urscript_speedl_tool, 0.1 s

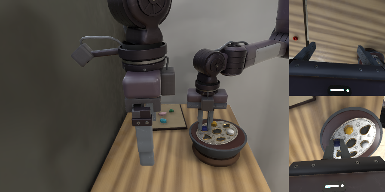R 167 365 529, 0 100 0, 98 0 -20, 16. L -6 202 280, 0 100 0, 8 0 100, 110. Base. Camera 461, -3 42 91, 100 7 0

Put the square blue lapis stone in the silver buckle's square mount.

speedl(in_tool([0.000, 0.000, 0.000, 0.00, 0.00, 0.00]), a=5) # right
rq_move(184) # right
speedl(in_tool([0.000, 0.000, 0.000, 0.00, 0.00, 0.00]), a=5) # left
rq_move(0) # left
set_base([0.000, 0.000, 0.00])
